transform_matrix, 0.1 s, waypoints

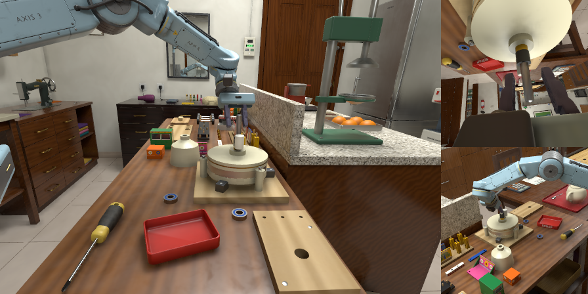R 708 -50 175, -20 -51 -84, 94 -35 -1, 38. Base. Camera 323 -576 312, 53 79 -31, 84 -55 2
matrix: 0.290 0.936 -0.199 0.708 0.786 -0.351 -0.509 -0.050 -0.546 -0.009 -0.838 0.175; gripper: 0.038
base: 0.000 0.000 0.000

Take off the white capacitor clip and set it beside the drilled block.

matrix: 0.290 0.936 -0.197 0.707 0.786 -0.351 -0.509 -0.053 -0.545 -0.008 -0.838 0.170
